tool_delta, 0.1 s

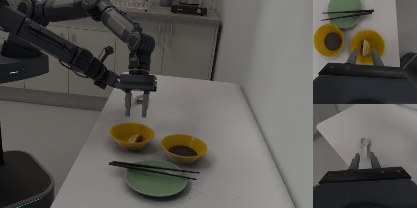R -96 473 1275, 58 59 56, 71 -2 -71, 32. L -23 454 1000, 1 89 -46, -96 13 23, 42. Camera 1308, 4 38 92, 100 -9 0

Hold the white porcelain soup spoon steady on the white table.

R496501515500501502500 L502500515501501499500
